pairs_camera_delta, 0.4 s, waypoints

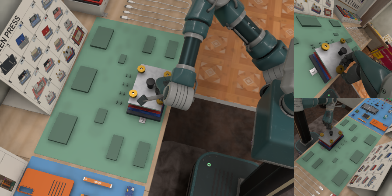R 53 4 1112, -1 49 87, -18 -86 48, 9, tips 5 35 122, 24 62 125, 6 56 122, -10 40 60, -21 40 54. Base. Camera 1051, 2 -49 -87

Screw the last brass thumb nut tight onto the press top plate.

position x=-3 y=+2 z=-3 rotation rx=-0.6 ry=+24.3 rz=+44.0 grip=-2 thumb thumb_x=+10 thumb_y=+1 thumb_z=+1 index index_x=-2 index_y=-1 index_z=+0 middle middle_x=+0 middle_y=+3 middle_z=+2 ring ring_x=+0 ring_y=+1 ring_z=-3 little little_x=+0 little_y=+1 little_z=-3 | base forward=+0 left=+0 turn_left=+0.0
